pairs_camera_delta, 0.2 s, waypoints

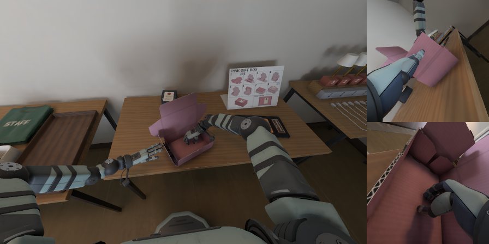R 49 131 814, -1 70 71, -99 9 -10, 25, tips 12 20 105, 18 58 105, 4 58 105, -11 58 102. L -162 195 689, 47 32 82, -71 69 14, 24, tips 47 -87 63, 22 -121 81, 4 -127 88, -15 -122 82. Base. Camera 1520, 0 -65 -76

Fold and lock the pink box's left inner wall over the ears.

R: position x=+2 y=+6 z=+4 rotation rx=-0.5 ry=+0.1 rz=-0.3 grip=+2 thumb thumb_x=-3 thumb_y=+0 thumb_z=+0 index index_x=+0 index_y=+0 index_z=+0 middle middle_x=+0 middle_y=+3 middle_z=+2 ring ring_x=+0 ring_y=+0 ring_z=-1 | L: position x=+9 y=-6 z=+3 rotation rx=+0.6 ry=+0.9 rz=-0.6 grip=+1 thumb thumb_x=+0 thumb_y=+0 thumb_z=+0 index index_x=+0 index_y=+1 index_z=+0 middle middle_x=-1 middle_y=-3 middle_z=-4 ring ring_x=+0 ring_y=+1 ring_z=+0 | base forward=+0 left=+0 turn_left=+0.0
